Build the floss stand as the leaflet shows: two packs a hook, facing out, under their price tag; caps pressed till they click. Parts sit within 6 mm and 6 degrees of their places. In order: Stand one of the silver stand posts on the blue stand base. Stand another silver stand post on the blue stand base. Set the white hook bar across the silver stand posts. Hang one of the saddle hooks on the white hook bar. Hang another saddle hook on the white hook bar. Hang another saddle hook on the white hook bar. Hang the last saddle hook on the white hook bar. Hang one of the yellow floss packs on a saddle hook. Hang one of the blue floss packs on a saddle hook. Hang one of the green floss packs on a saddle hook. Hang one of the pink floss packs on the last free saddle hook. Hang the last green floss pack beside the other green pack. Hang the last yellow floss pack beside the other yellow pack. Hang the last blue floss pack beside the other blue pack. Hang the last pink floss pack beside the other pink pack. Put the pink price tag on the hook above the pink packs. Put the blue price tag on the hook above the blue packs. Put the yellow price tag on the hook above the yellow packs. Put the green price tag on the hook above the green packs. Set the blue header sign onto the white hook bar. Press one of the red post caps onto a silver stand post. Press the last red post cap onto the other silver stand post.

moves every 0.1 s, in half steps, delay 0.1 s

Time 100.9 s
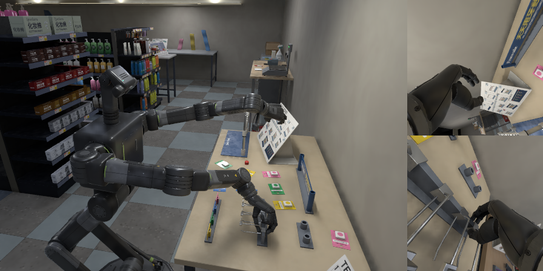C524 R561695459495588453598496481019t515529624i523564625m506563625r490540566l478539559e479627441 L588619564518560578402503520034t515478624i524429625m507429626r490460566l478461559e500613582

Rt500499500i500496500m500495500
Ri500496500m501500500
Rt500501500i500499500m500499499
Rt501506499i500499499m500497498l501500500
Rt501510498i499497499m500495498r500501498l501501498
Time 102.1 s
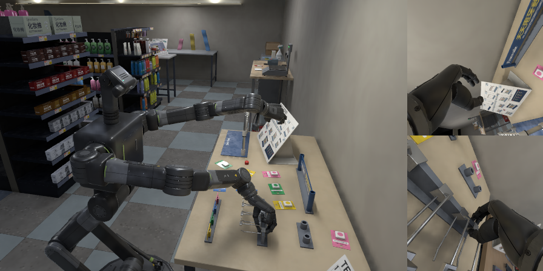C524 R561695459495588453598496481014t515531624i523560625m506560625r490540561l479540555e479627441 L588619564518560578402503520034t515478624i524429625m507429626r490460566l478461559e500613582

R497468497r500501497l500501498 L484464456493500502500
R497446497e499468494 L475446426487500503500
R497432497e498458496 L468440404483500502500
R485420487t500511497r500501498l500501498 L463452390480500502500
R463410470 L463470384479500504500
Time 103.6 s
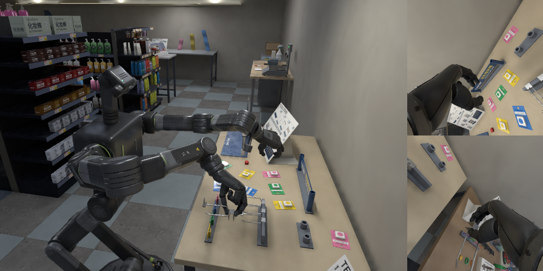C524 R523646426496588454598495481014t515531624i524560625m506559625r490543556l478541551e449595397 L570638504513585550402504519032t515477624i524429625m507430626r490460566l478461559e500617548

R413428429 L491620480
R412428428 L491622480494500501500
R412426431 L492620478494500501500
R413426429 L492620478494500501500
R423434437 L491602482
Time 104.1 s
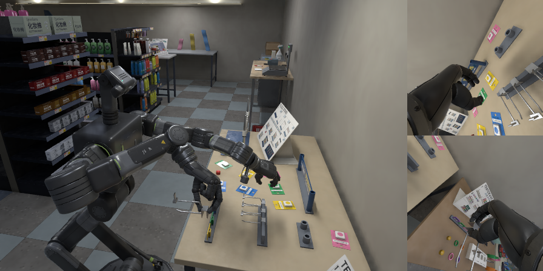C524 R501628407495589454598495481014t515531624i524560625m506559625r490543556l478541551e423595383 L569669497513587547402504519032t515477624i524429625m507430626r490460566l478461559e499636548

R437448451 L493580486497502500500
R460466470 L497546495497502500500e494516495
R482482488 L498520499
L500500503
L499498502
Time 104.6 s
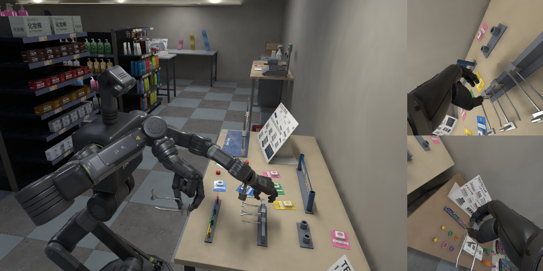C524 R490619398495589454598496481014t515531624i524560625m506559625r490543556l478541551e409599378 L568684495512588546402504519032t515477624i524429625m507430626r490460566l478461559e497644546

hold
hold
R496496502
R496496505
R496496507 L497496503
Rt499511497m500495498
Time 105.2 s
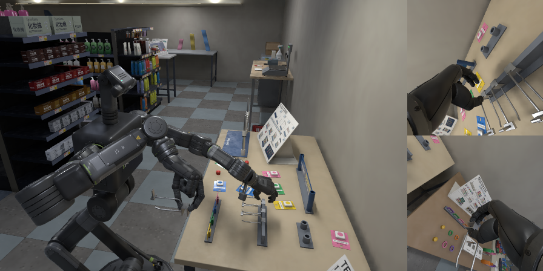C524 R490619398495588454598496481014t515531624i524560625m506559625r490543556l478541551e409599378 L568684494513588546402504520032t515477624i524429625m507430626r490460566l478461559e497644546

L499496502
hold
hold
L501516511
L504534521500498500500
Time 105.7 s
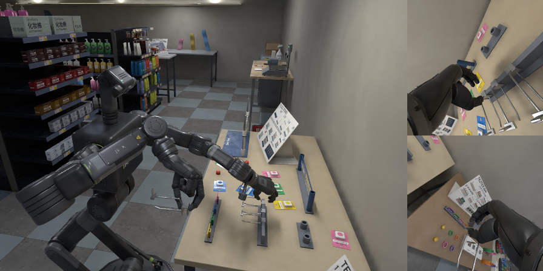C524 R490619398495588454598496481014t515531624i524559625m507560625r490543556l478541551e409599378 L568683494512588546402504520032t515477624i524429625m507430626r490460566l478461559e497644546

L504542527
L504536524
L504532521
L503530518
L501518511
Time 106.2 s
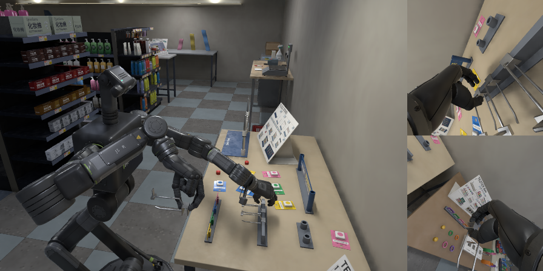C524 R490619398495588454598496481014t515531624i524559625m507560625r490543556l478541551e409599378 L569693499512588546402504519032t515477624i524429625m507430626r490460566l478461559e496648549

hold
hold
Lt500497500i500502500m500504500
Lt500495500i500504500m500506500
Lt500495500m500506500
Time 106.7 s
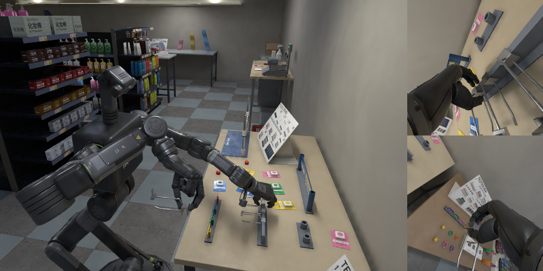C524 R489619398495588454598496481014t515531624i524559625m507560625r490543556l478541551e409599378 L569695500512588546402504519030t515476624i524430625m507432626r490460566l478461559e496650550

Lt500495500i500504500m500506500
Lt500495500i500504500m500506500
Li500504500m500506499
Lt500496500i500504500m500506499
Lt500501499i500504500m500501499
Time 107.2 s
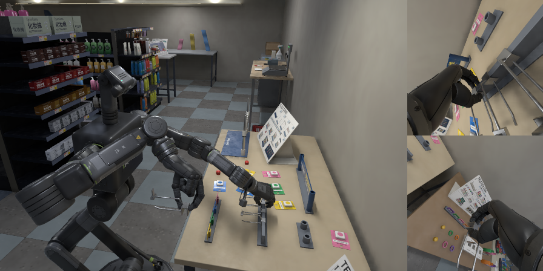C524 R490619398495588454598496481014t515531624i524559625m507560625r490543556l478541551e409599378 L569695500512588546402504519017t515470625i524437625m507439626r490460566l478461559e496650550

Li500504500
Li500504500
Rt501512496m499494497 L497498503t500498500i499500500m499502499
Lt500493499i499502499m499504499r500500499
Lt501489498i499504498m499506498r500500497l501500497
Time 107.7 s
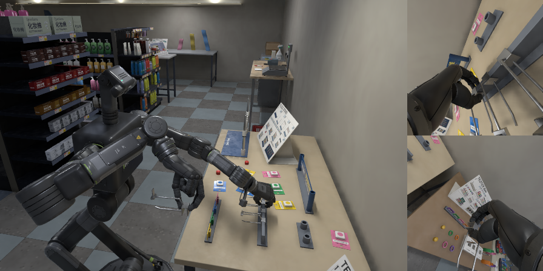C524 R490619398495588454598496481013t515531624i524560625m506560625r490543556l478541551e409599378 L569695500512588546402504519016t515471624i524439626m506439625r490460566l478461559e496650550

Lt501488497i499505498m500507497
Li499505498r500500497
Lr500500497l501500498
Ll501500498
Lr500500497l500500498
hold
Li500505499r500499497l500500498
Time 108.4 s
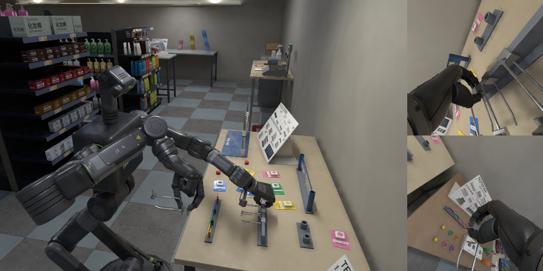C524 R490619398495588454598496481013t515531624i524560625m506559625r490543556l478541551e409599378 L569695500512588546402504519014t515469624i523440625m507440625r490460560l479460554e496650550

R507496514502502504500 L497486503
R523496535502508510500e545462521 L497466503
R545496562504512514500e575442538 L500446503t500490497m499507497r500499498l500499498
R563496585504512514500 L500434503
R571498597504512514500 L492422516497500497500
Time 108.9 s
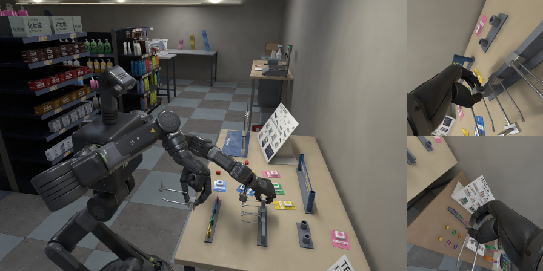C524 R495619406486589456597503475013t515531624i524560625m506559625r490543556l478541551e417592382 L569688500512588546402504519014t515469624i524440625m506440625r490459557l479460552e497648551

R573498601504510511500 L477410543492500494500r499499499l500499499e517474568
R571498602504510511500 L463408573488498493500
R571496602504510511500e597470593 L451414594485498490500
R571496602504510511500e593478602 L445422605482498490500
R571496599504510511500e588488608 L445426608482498490500
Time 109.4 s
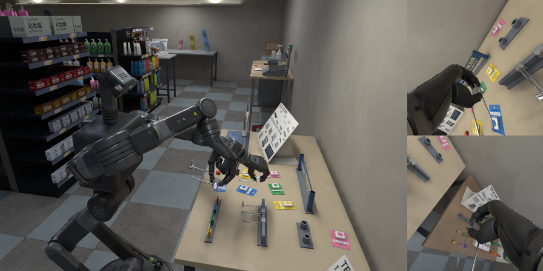C524 R514619432472588462593515466013t515531624i524560625m506559625r490543556l478541551e445581403 L562667515518591537402512518014t515469624i524440625m506440625r490458556l478459551e499643569

R571498597504510511500e584500612 L447428606482498490500
R569498593504510511500e577508620 L446428603484498492500
R559500582505510509500e563514613 L445428605482498490500
R543500561503506505500 L445428602483498489500
R523498535502504501500 L445428602483498489500
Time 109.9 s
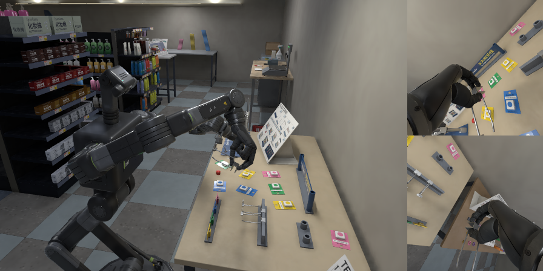C524 R531619455460586468587526459013t515531624i524560625m506559625r490543556l478541551e464581432 L549650541527594523404524514014t515469624i524440625m506440625r490458556l478459551e492641600

R508496512 L445426599482498490500
L445426599482498490500
L446426601482498490500
L448428602483498489500e396458599
L448430602483498489500e379450595
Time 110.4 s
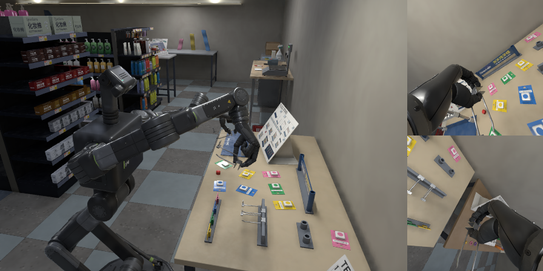C524 R533619458459586469587526458013t515531624i524560625m506559625r490543556l478541551e467582439 L536631566536593508407536507014t515469624i524440625m506440625r490458556l478459551e474636626

L451434592485498490500e377446578
L460446571488498493500e389448557
L473464543493500496500
L487484515496500499500
Rt500511497i498495498m500494498
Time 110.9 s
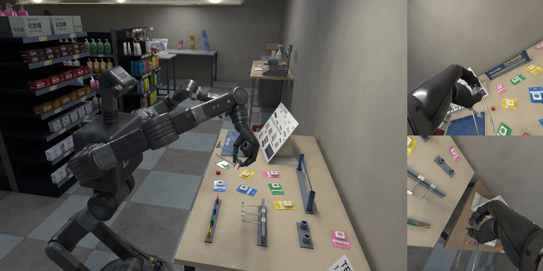C524 R533619459459586469587526458013t515531624i524560625m506559625r490543556l478541551e467583439 L526619584542591499409542503014t515469624i524440625m506440625r490458556l478459551e447624643

L501498498
hold
hold
hold
R497498497502500501500
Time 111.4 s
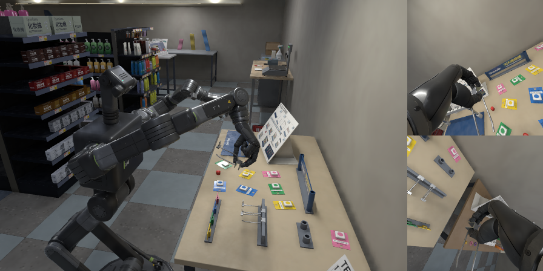C524 R533619459459586468587526458013t515531624i523560625m506559625r490543556l478541551e468583439 L527619585542591499409542502014t515469624i524440625m506440625r490458556l478459551e446623643

R499498494 L497498495
hold
L497498497
hold
R496498499
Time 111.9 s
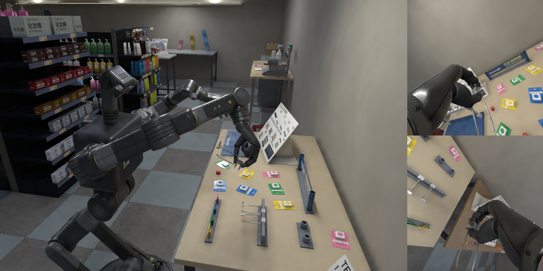C524 R533619458459586469587527458013t515531624i523560625m506559625r490543556l478541551e468583439 L527619584542591499409542502014t515469624i524440625m506440625r490458556l478459551e446623643

hold
B500503500
B501507501
B501512503
B502518505
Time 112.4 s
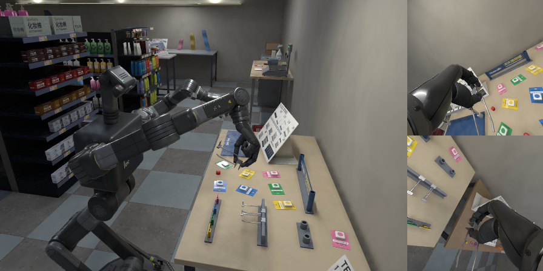C524 R534619460459586469587527458013t515531624i523560625m506559625r490543556l478541551e468583440 L527619586542591499409542502014t515469624i524440625m506440625r490458556l478459551e446623645

B502524505
B503528506
Rt499511497i500496499 B503533507
B503537508
B504541509
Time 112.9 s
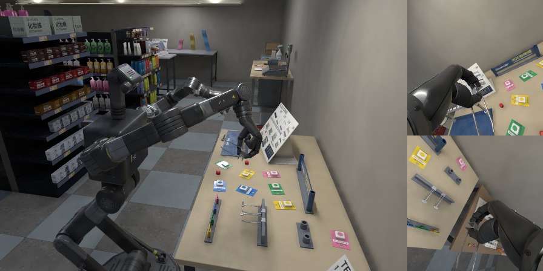C524 R539619477459586468588527460014t514531624i523560625m506559625r490543556l478541551e473583454 L529619603542591500409542500014t515469624i524440625m506440625r490458556l478459551e446623658

B504545510
B505549511
B505553512
B505556513
B505558513
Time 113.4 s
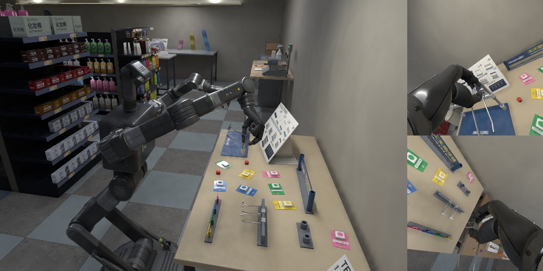C524 R547619507461586467589527464014t514531624i523560625m506560626r490543556l478541551e482583480 L533619632542591502409542496014t515469624i524440625m506440625r490458556l478459551e448623683

B505560513
B505563513
B506564514
B506563514
B506565515
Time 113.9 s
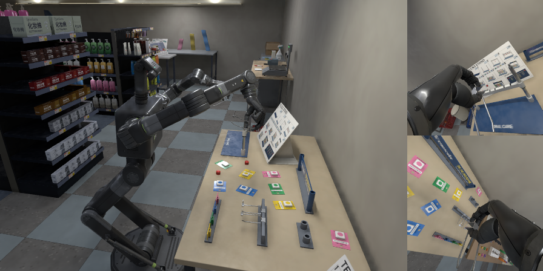C524 R556619546462586464591527468014t514531624i523560625m506560626r490543556l478541551e492583515 L535619670542591504410542492014t515469624i524440625m506440625r490458556l478459551e448623716

B505564514
B506563514
B506563514
B505562514
B505560513
